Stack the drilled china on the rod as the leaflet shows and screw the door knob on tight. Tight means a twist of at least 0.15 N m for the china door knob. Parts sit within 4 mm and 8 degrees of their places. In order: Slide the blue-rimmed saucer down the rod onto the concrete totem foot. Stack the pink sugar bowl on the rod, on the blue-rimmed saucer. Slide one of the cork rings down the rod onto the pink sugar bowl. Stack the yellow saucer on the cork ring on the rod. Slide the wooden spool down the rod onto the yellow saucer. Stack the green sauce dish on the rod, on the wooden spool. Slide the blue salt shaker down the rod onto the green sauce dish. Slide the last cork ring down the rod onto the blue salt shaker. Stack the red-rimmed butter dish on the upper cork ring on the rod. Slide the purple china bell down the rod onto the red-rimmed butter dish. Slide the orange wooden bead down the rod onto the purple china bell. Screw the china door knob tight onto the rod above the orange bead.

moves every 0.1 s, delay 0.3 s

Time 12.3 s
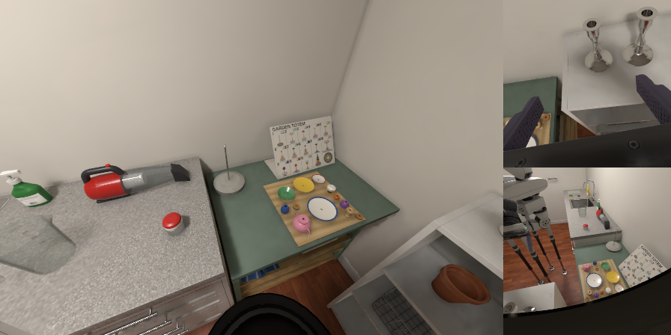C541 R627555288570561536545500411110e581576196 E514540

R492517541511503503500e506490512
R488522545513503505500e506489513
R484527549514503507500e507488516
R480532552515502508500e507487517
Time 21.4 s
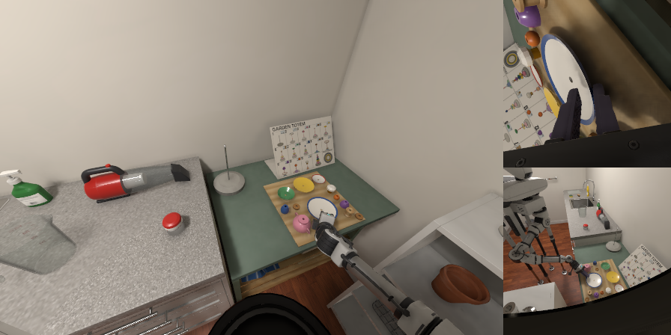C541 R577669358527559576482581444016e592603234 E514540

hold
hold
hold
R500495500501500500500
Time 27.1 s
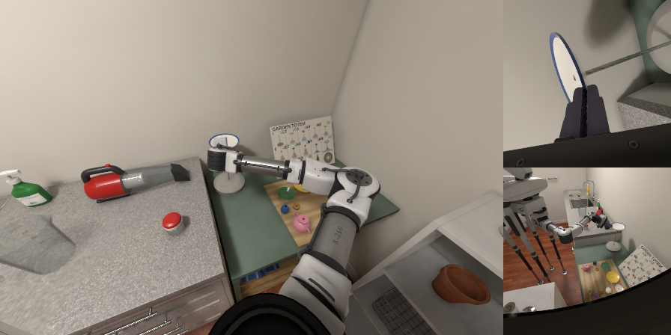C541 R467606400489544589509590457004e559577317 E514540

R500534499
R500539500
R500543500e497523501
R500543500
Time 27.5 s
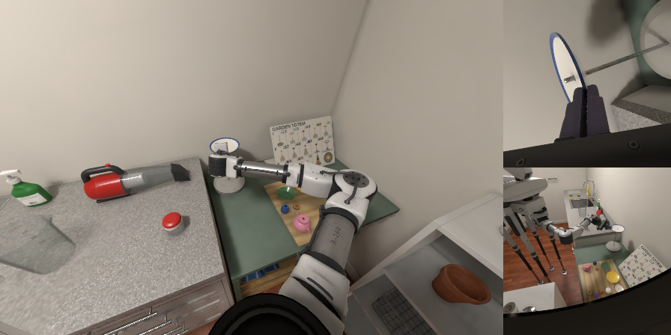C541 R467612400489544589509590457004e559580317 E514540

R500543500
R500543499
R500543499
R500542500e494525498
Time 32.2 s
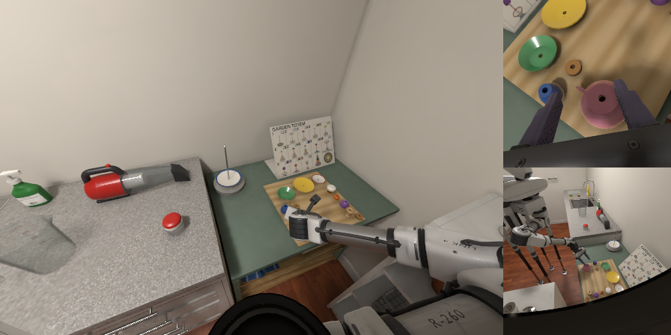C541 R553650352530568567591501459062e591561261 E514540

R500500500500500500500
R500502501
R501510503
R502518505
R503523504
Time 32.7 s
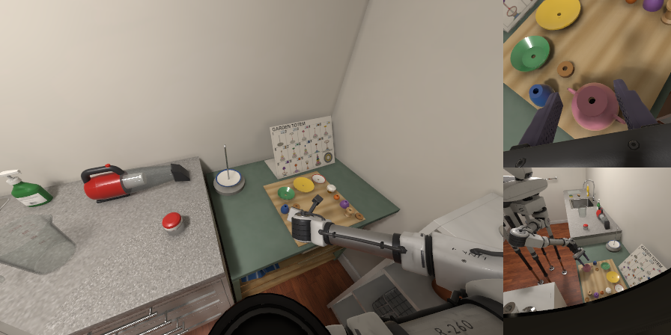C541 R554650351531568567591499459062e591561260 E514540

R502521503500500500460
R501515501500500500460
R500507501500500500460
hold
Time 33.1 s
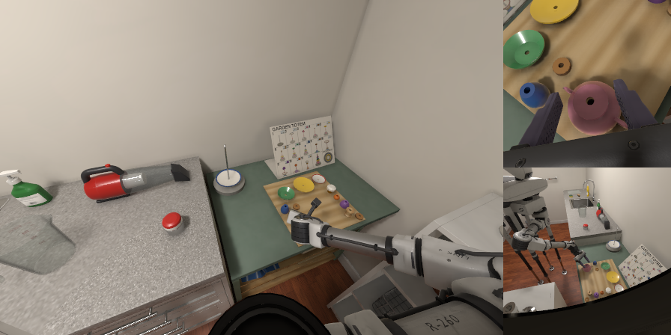C541 R555658353531568567591499459062e592567262 E514540

R500500500500500500460
R500500500500500500460
R500500500500500500490
R500500500500500500490
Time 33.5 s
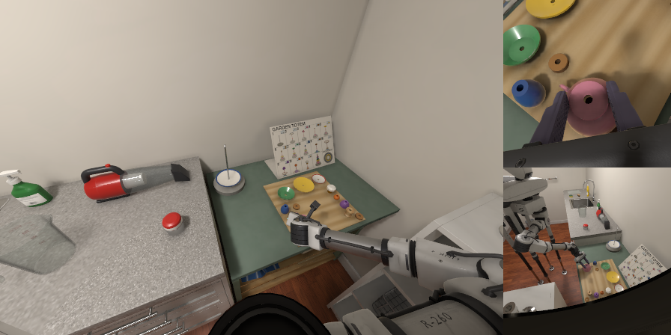C541 R555660353531568567591499459044e593570263 E514540

R500500500500500500490
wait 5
R500491500
R499482500
R496471503500499499500
R490465507500498499500
R478464515500496500500
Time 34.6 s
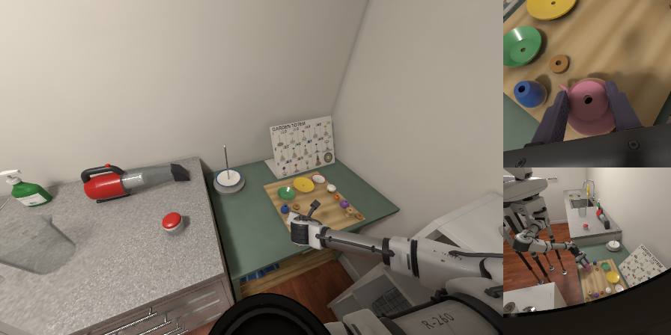C541 R555658353531568567591499459043e592569263 E514540

R467467521500495500500e492487520
R462469526500494500500e494499523
R461471526500494500500
R460471527500493500500e491499527
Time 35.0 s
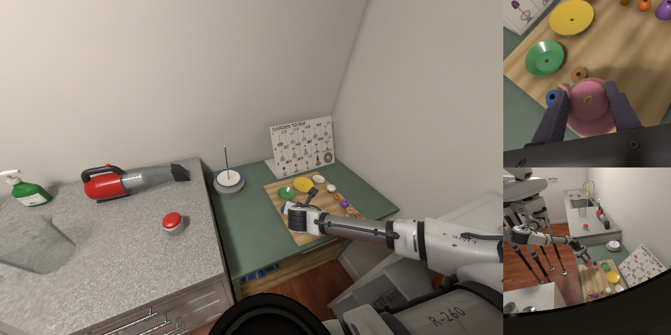C541 R548645357528568568593499462043e590558265 E514540

R460471526501493500500e492504526
R461471526501493501500e489499526
R461471526500493500500e484490529
R460470526500493500500e483496530
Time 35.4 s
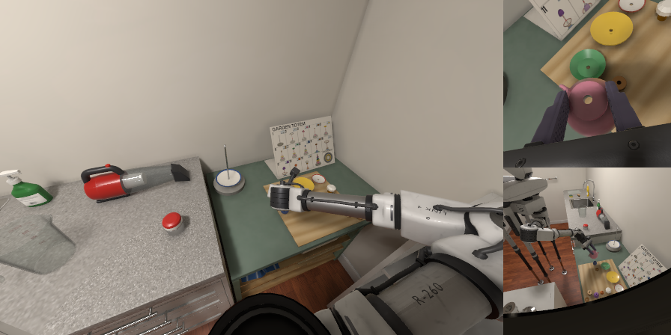C541 R530631369522568570596498472043e585557278 E514540

R460470526500493500500e486506529
R461471526501494501500
R461471526501494500500
R460471526501493500500
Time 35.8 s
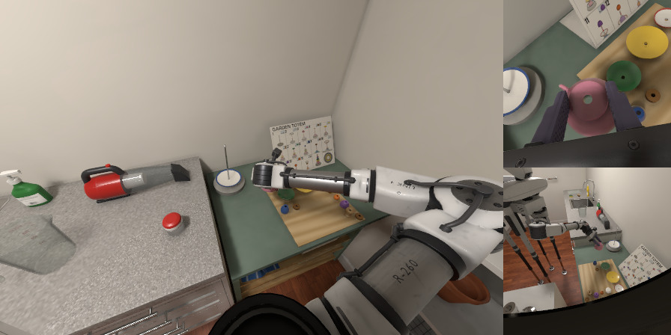C541 R513619379515568572598499481043e579556290 E514540

R460470526500493500500e477499528
R460471526500493500500e478507529
R461471526500493500500
R463472525501494500500
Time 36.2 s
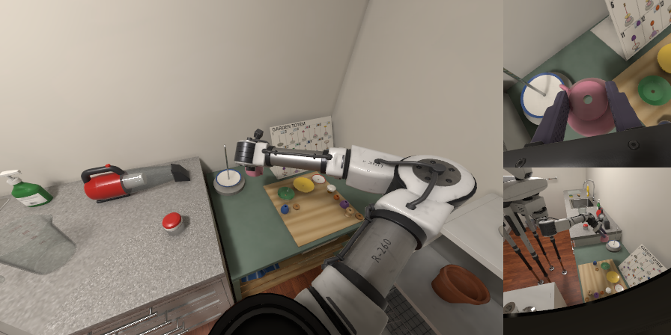C541 R498609388509568573599499489043e572554298 E514540

R465473522501494500500
R472479517
R481486512500497501500
R491493506
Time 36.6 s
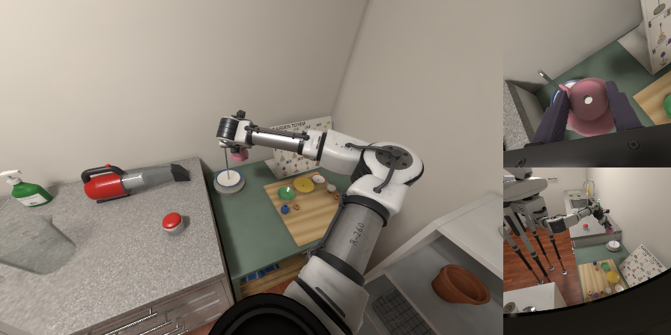C541 R482597398502568573600499498043e562555309 E514540

R498497502
hold
hold
R493501509
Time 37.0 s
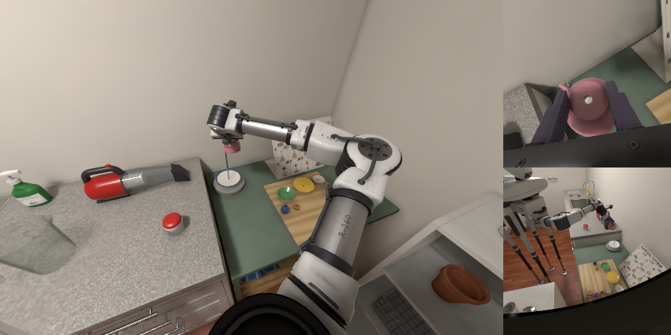C541 R475592402499568573600499502043e555554314 E514540

R487502519
R481502527
R480503529501500499500
R483507525
R488513518e483507511
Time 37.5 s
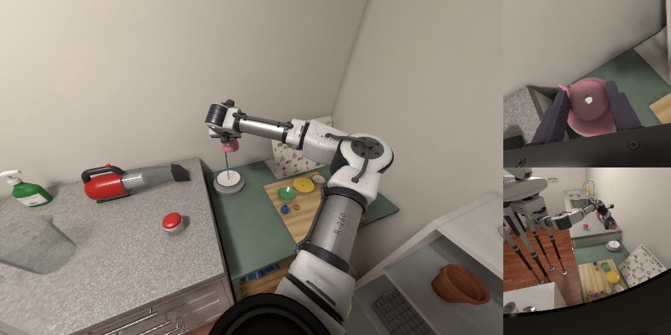C541 R473593406499568573600499502043e552555317 E514540

R494519509e493508506
R498521503e499509503
R500522500e502510502
R500520500e502508501
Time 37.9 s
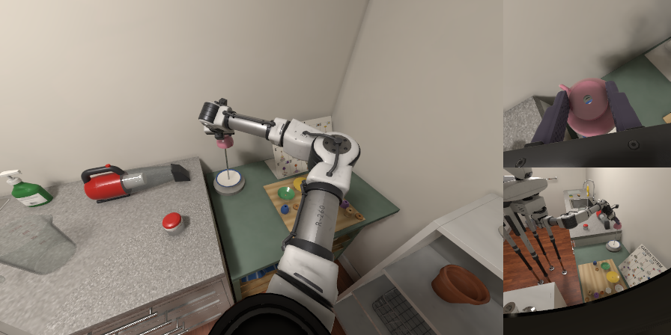C541 R466596416500568573600498502043e542557323 E514540

R500515500e501506501
R500509499
R500507499
R500509500
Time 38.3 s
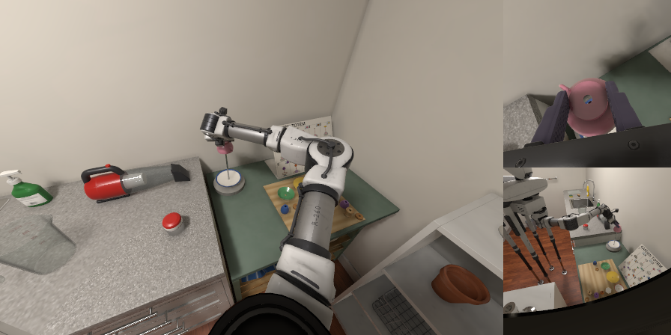C541 R465605417499568574600499502043e542562324 E514540

R500515500
R500522500
R500529500
R500535500
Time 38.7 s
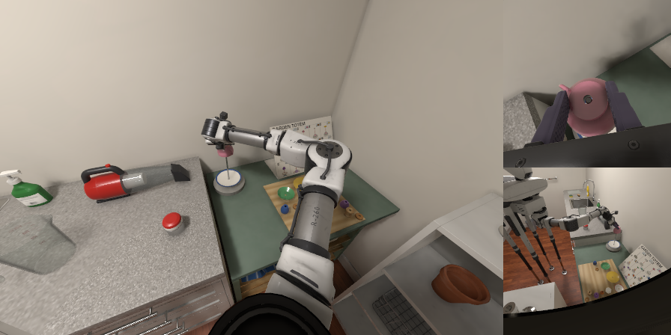C541 R465609417499568574600499502043e542564325 E514540

R500539499
R500539499
R500538500e498519503
R500538500e498517502
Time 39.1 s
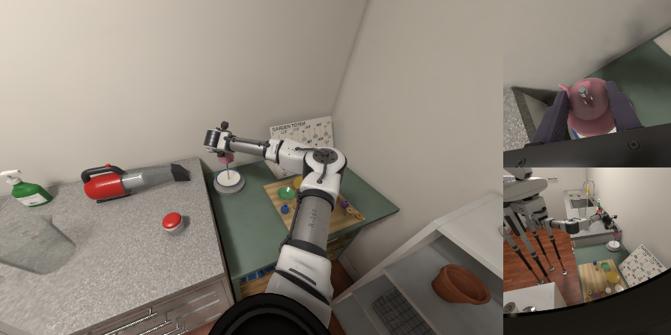C541 R465620417499568574600499502043e542569326 E514540

R500538500
R500538499
R500532500
R500525500
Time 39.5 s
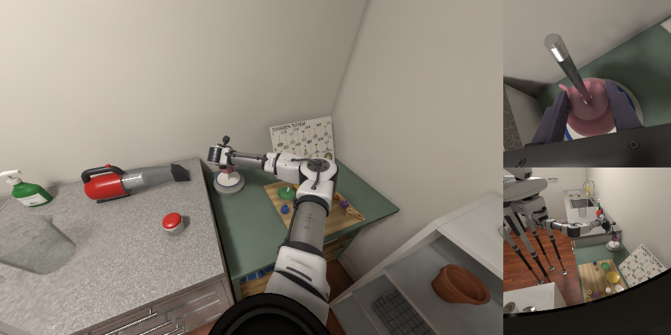C541 R465638417499568574600498502043e541580327 E514540

R500517500
R500511499
R500505500
hold
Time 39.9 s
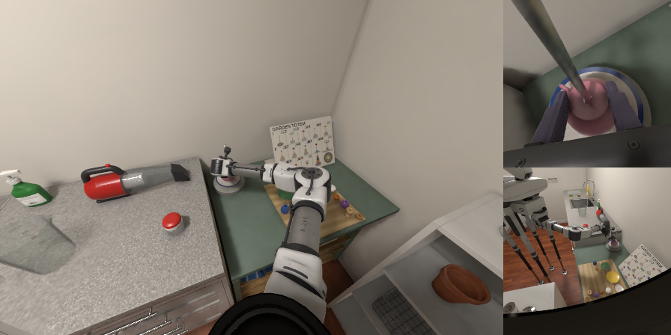C541 R465649417499568574600499502043e540586328 E514540

hold
R501501500500500500510
hold
hold
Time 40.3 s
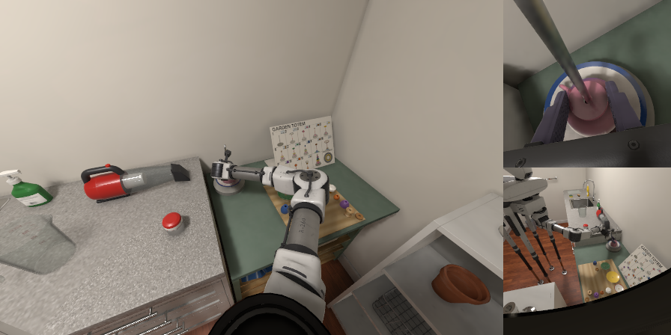C541 R465652417499568574600499502043e540587328 E514540

R500501500
hold
hold
hold
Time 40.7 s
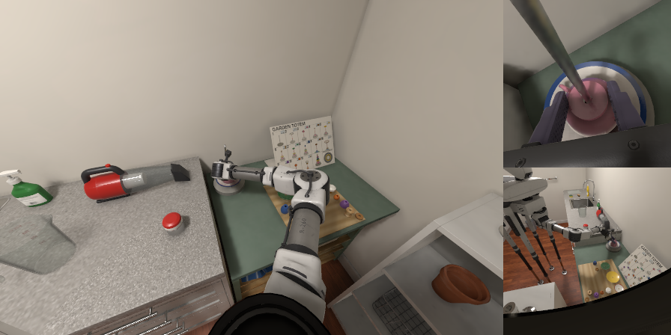C541 R465652417499568574600499502053e540588328 E514540

hold
R500493492
R502486483
R510481475500503500500
R521481474500507500500
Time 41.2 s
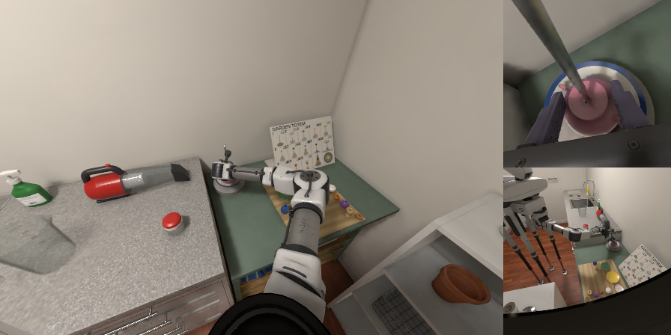C541 R465652416499568574600499502053e541587327 E514540

R536485477499511500500e524486487
R549489481499515500500
R556492483500518500500
R557495483500519500500
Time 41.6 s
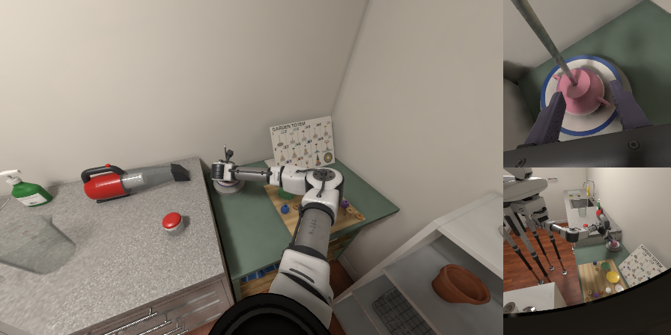C541 R473645406505568573600499494053e549583323 E514540

R558495483500519500500e523494482
R558496483500519500500
R558497483500519499500
R558497483499519499500
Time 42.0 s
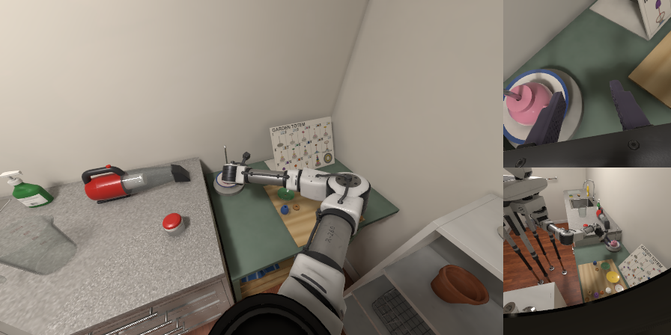C541 R497642399523568570595500469053e560580316 E514540

R557499483499518500500
R557500483500518500500e518497480
R557502483500519500500
R557503483500519500500
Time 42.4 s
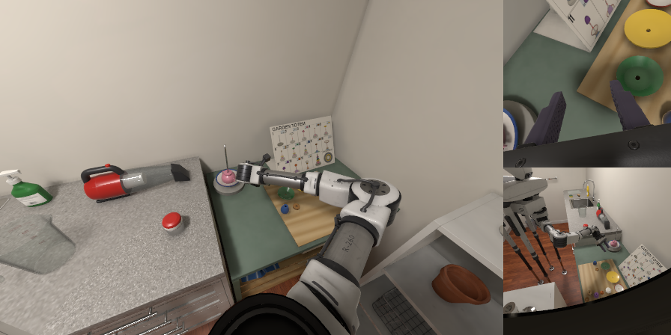C541 R518640394539568563585499448053e567578310 E514540

R557504482500518500500
R556505482500518499500
R555507483499518500500e513501481
R555508483499518500500e511502483
